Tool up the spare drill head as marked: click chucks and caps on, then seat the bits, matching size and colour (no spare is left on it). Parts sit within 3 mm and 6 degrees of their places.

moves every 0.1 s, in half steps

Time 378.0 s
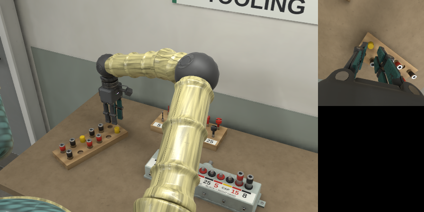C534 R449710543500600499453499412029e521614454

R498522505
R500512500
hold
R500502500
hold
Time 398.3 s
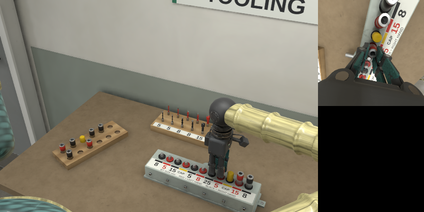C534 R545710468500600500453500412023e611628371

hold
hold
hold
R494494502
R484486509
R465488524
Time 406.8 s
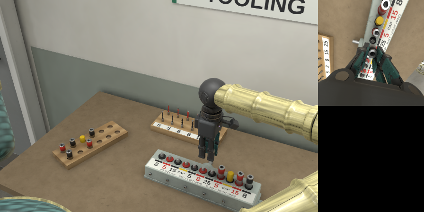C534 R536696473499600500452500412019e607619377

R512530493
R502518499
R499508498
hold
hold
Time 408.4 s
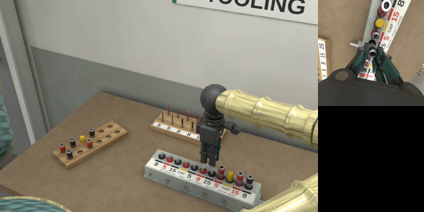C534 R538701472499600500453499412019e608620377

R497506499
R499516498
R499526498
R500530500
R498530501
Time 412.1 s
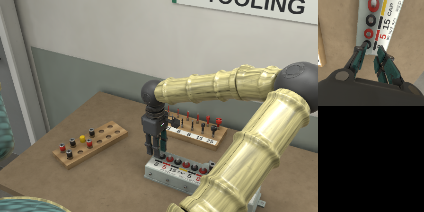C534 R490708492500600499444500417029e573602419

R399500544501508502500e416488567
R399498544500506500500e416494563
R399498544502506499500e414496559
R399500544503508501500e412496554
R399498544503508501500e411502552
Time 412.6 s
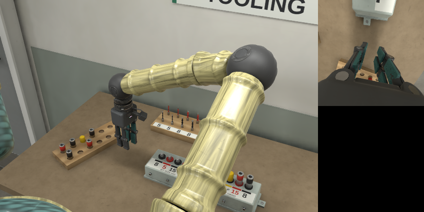C534 R463708504500600500438500421029e549600437

R399498544501506502500e412508549
R399498544501506502500e411508545
R399500544500506500500e407512543
R401498543502506499500e408514538
R410504539503506501500e416516532
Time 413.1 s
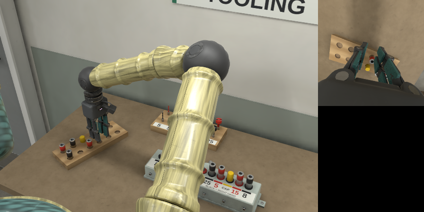C534 R436707516500600499434500425029e524603449

R425514533503506501500e429520527
R450522522
R476526510
R495520504
R500510500
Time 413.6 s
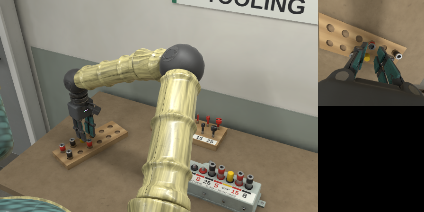C534 R424712521500600500432500427029e512607454

R500504500
hold
hold
hold
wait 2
R502500499
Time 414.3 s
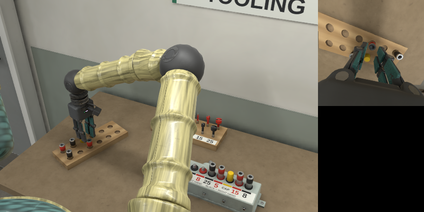C534 R424713521500600500432500427029e512608454

hold
hold
hold
R500508500
R502516499
R502530499
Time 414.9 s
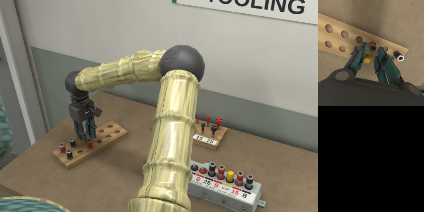C534 R424715521500600500432500427029e512608454

R499538498e498524510
R497534499
R500522500
R500512500
R499506498
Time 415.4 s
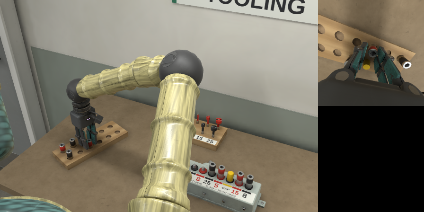C534 R424722521500600500432500427029e511612456

R500504500
R500502500500502500471
hold
R500498500500500500500
hold
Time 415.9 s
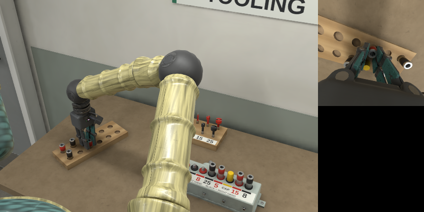C534 R424723521500600500431500427020e511612456

hold
hold
R500486500
R500470500
R506446498
R516430491500498500500e525466483
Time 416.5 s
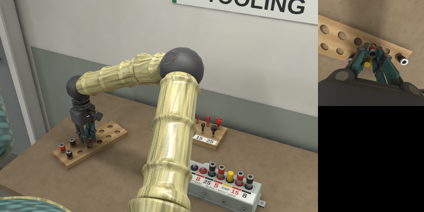C534 R425717521500600500431500427020e512609454

R543436479500496500500e552466475
R573452468500496500500e575466467
R594470461498494501500e590472461
R602480458498492501500e595478457
R601486456497492499500e596484454
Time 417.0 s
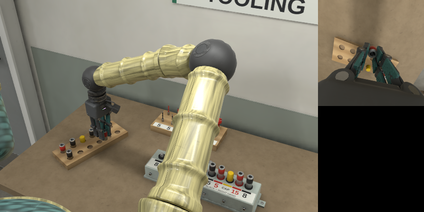C534 R444705513499600501435500424020e532600445

R602486453499492498500e594486450
R603484455499492498500e594490446
R605484454497494499500e594494441
R605486454497494499500e593498438
R603486455499492498500e591502434
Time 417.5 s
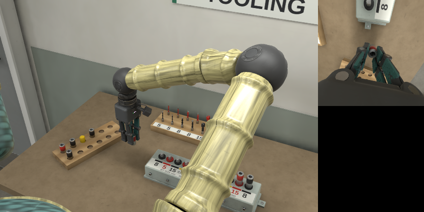C534 R469702502499600500440500420020e558598429

R603484455499492498500e588506431
R603484455497492499500e586510428
R603484455498492501500e585516424
R603486457499494498500e583520420
R603486457499494498500e580526419
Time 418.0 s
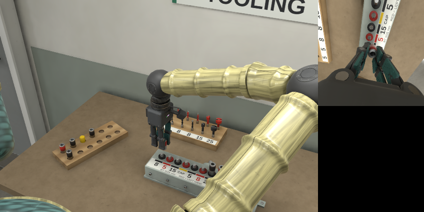C534 R499697489499600501446500416020e582602409

R603486455497492499500e577532416
R601484456499492498500e574536413
R599488457499492498500e567542414
R583504466499494498500e553544431
R562522473497496499500
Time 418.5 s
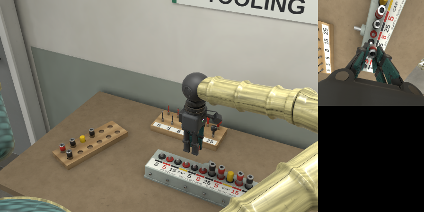C534 R526695478499600501452500412020e601613386

R535530485
R513528494
R502516499
R498506501
hold
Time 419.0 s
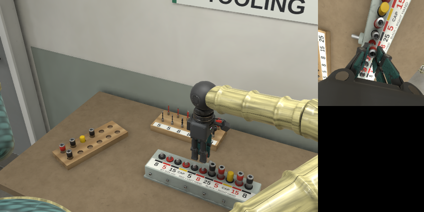C534 R530701476500600500452499412020e603616384

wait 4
R497500499
hold
hold
R498498501
hold
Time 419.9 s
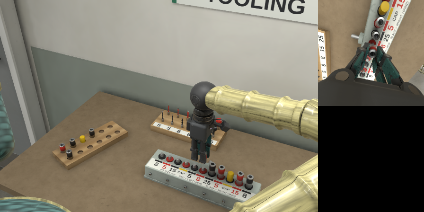C534 R530701476499600500452499412020e603616384

hold
R499508498
R499516498
R499526498
R499530498
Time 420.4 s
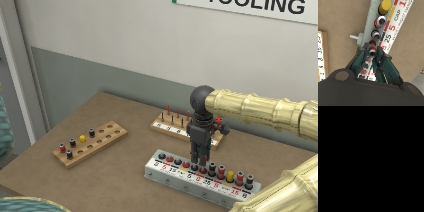C534 R530705476500600500452499412020e603617385

R499530498
R498528501
R498526501e501514508
R499524498e502514506
R499526498
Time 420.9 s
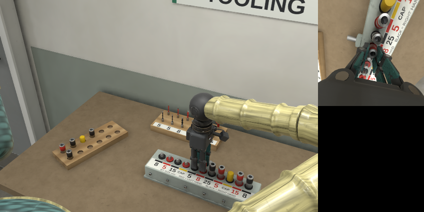C534 R530711476500600500452500412020e603619386

R500532500
hold
R500534500
hold
hold
R500514500
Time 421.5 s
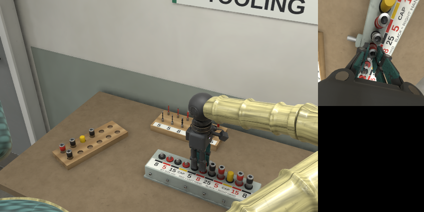C534 R530711476501600500452500412020e602618387

R500498500
R500494500
hold
R498494501
hold
hold
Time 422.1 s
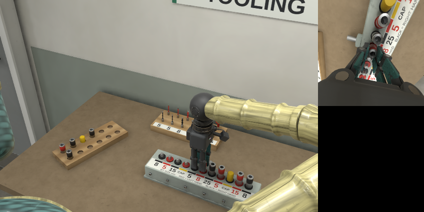C534 R530711476500600500452500412020e603618386

R498494501500500500510
R498494501500500500509
hold
hold
R499494498
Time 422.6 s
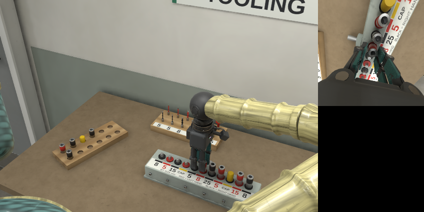C534 R530710476500600500452500412029e603618386

R499484498
R494464501
R486444504e495484498
R465446509500502500500e484474513
R437466515500504500500e466460541
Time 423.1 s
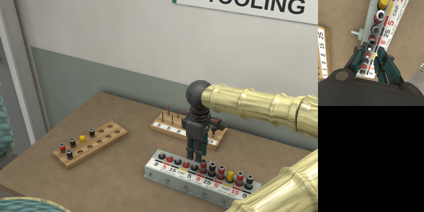C534 R525699477499600500452500413029e602614386

R411486521499504498500e448452566
R397500525499506498500e436454578
R393508525500506500500e430460580
R393508525501506502500e428466579
R393508525501508502500e424470577
